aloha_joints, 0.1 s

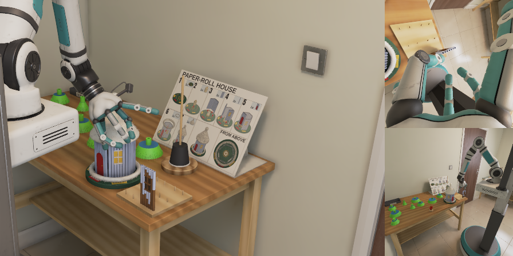R joints -23 34 131 117 -47 69, 436 -17 222, 12 -65 -75, -98 -19 0, 39, tips 0 -28 147, 113 -36 129, 16 22 147, -16 22 147, -113 -37 129. Torso joints 832. Base. Camera -641 -921 840, 78 49 -38, 55 -83 5
[-0.397, 0.589, 2.283, 2.047, -0.812, 1.203, 0.25, 0.000, -0.028, 0.147, 0.113, -0.036, 0.129, 0.016, 0.022, 0.147, -0.016, 0.022, 0.147, -0.113, -0.037, 0.129, 0.832, 0.000, 0.000, 0.000]

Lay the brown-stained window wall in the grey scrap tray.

[-0.293, 0.715, 2.156, 2.148, -0.849, 1.231, 0.25, 0.000, -0.028, 0.147, 0.113, -0.036, 0.129, 0.016, 0.022, 0.147, -0.016, 0.022, 0.147, -0.113, -0.037, 0.129, 0.832, 0.000, 0.000, 0.000]
